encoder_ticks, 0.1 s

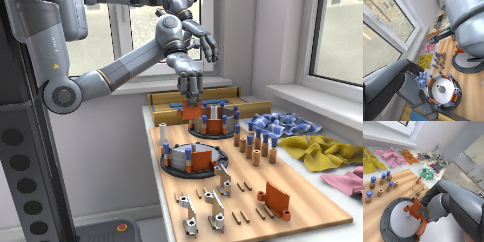R joints -4 5 -23 118 -42 -115 85, 415 -265 183, 1 -6 -100, 17 -98 7, 0, tips 16 40 123, 24 53 125, 6 53 124, -13 42 56. L joints 76 55 -76 105 -106 47 -158, 499 -30 275, 1 0 -100, -65 76 -1, 96, tips 17 13 122, 29 -106 123, 6 -107 125, -18 -107 121. Torso joints 757. Base. Camera 236 -916 368, 20 92 -34, 97 -23 -4
2000,2101,1781,3388,1573,736,3012,0,16,40,123,24,53,125,6,53,124,-13,42,56,2913,2669,1183,3243,844,2579,250,96,17,13,122,29,-106,123,6,-107,125,-18,-107,121,757,0,0,2048

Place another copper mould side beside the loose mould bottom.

2004,1961,1799,3317,1435,738,3030,0,23,74,103,22,31,114,6,38,114,-13,42,56,2914,2666,1183,3242,843,2580,252,96,17,13,122,29,-106,124,6,-107,125,-18,-107,121,756,0,0,2048
